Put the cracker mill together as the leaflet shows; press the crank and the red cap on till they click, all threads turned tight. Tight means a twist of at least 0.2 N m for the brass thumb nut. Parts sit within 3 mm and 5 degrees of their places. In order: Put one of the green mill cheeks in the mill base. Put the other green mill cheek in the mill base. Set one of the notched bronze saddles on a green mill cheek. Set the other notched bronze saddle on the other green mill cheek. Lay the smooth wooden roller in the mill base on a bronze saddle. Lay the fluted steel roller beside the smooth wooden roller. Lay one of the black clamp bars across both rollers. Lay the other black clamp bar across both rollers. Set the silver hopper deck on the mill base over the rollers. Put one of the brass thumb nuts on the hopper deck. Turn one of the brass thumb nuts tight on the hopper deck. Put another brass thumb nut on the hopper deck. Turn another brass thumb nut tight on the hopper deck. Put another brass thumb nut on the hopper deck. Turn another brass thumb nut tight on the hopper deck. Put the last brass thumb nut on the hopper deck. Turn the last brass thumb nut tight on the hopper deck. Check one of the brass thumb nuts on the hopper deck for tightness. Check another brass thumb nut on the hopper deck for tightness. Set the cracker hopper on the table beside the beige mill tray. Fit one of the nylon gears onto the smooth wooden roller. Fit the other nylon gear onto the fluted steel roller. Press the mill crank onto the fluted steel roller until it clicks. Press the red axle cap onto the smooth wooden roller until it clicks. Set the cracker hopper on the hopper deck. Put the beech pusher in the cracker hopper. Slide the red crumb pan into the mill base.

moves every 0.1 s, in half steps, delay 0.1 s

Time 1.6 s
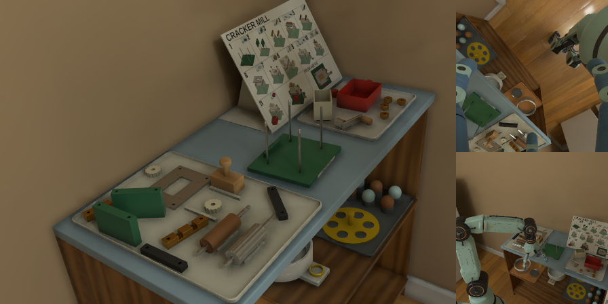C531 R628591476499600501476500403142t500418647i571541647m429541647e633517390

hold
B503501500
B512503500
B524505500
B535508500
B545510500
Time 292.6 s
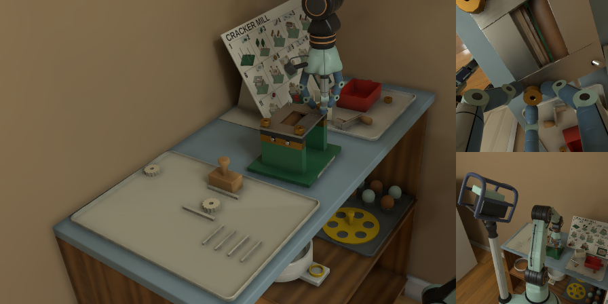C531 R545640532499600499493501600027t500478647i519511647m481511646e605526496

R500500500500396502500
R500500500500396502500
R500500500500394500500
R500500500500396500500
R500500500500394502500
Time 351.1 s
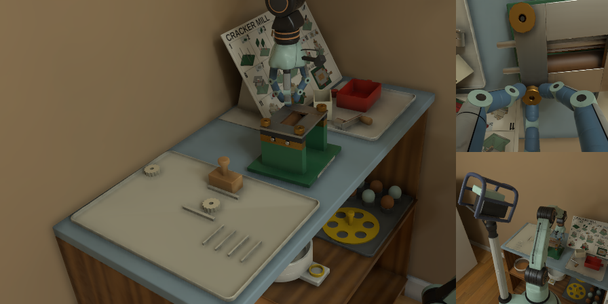C531 R526640544500600499401499483018t500483647i515509646m486508646e591537505

R500498498500606500500i485489491
R500498498498606498500
R500498498498604500500
R500498498500604500500
R500498498500604498500
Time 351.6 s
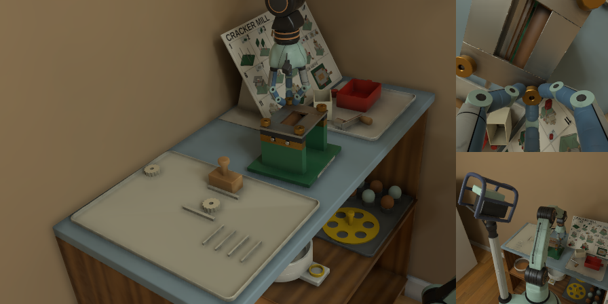C531 R526640544499600498432500574018t500483647i515509646m486509646e591536505

R498498498500606498500
R498498498500608500500
R500498498500604500500
R498498498500606500500
R498498498500606500500
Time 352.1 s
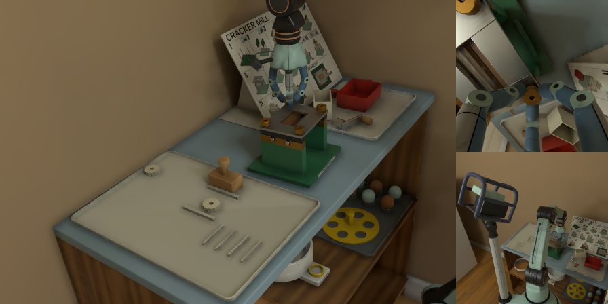C531 R527640544499600499526501597018t500483646i515509646m486509646e591536505

R498498500500606500500
R498498500500604500500m515488490
R498498500500604498500
R498498500500604498500
R498498500500606500500
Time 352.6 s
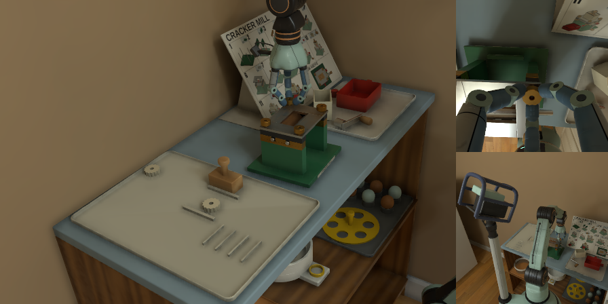C531 R527640544499600499592501540018t500483646i515509646m486509646e591536505

R498498500500606500500
R500498500500590500500
R500498500500552500500
R500498500500516500500
Rt500512495i488490493m511490493
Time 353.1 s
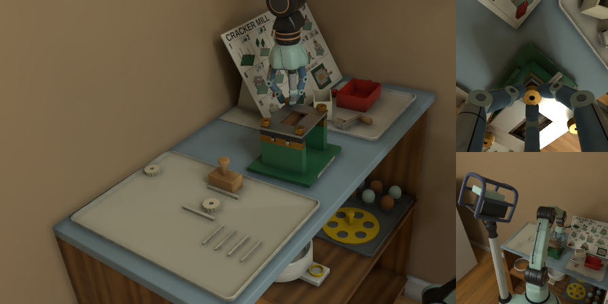C531 R526640544499600499591501459018t500483647i515509646m486508646e591536505

Rt500510495i490491494m509491494
hold
Rt500511495
R498498502
hold
Rt500512495i488491493m511490493
Rt500513494i486490492m513489492
Rt500515493i484489491m515488491
Rt500513494i486490492m513489492
Rt500506498i493495497m506495497
Rt500499500i501500500m499500500
Rt500497500i502501500m498501500
R500498500t500496500i503501500m497501500
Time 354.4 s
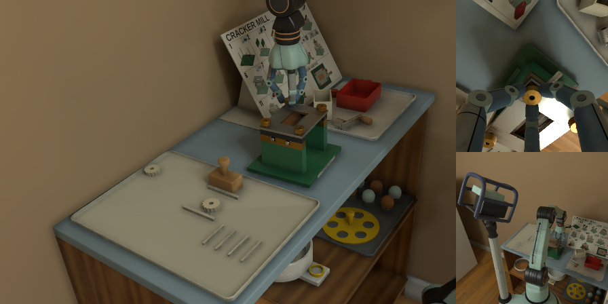C531 R526640544499600499591501458020t500482647i516510647m485509646e591536505

hold
R500500500
hold
R500500500500498500500m499501500
R500500500500468500500
R500500500500426500500
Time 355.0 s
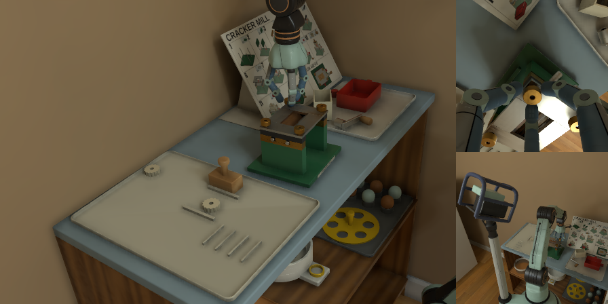C531 R526640544499600499592501462027t500478647i519511647m482510646e592536505

R500500500500400500500
R500500500500394502500
R500500500500396502500
R500500500500394502500
R500500500500396502500
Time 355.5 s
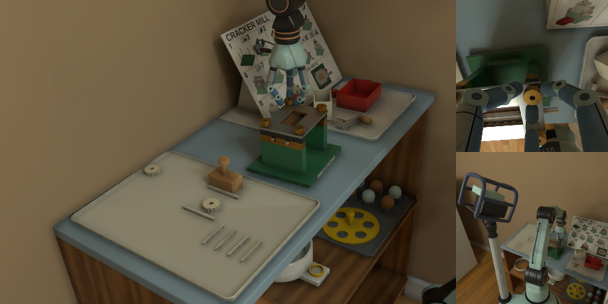C531 R526640544499600499585502552027t500478647i519511647m481511646e591536505

R500500500500398502500
R500500500500396500500
R500500500502394500500
R500500500500396502500
R500500500500394502500
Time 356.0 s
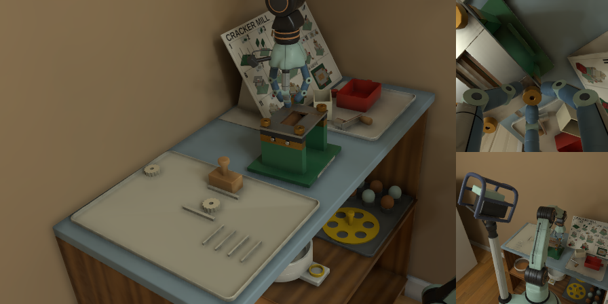C531 R526640544499600499503501600027t500478647i519511647m481511646e591536505

R500500500500394502500
R500500500500396502500
R500500500500396500500
R500500500500394500500
R500500500500396502500
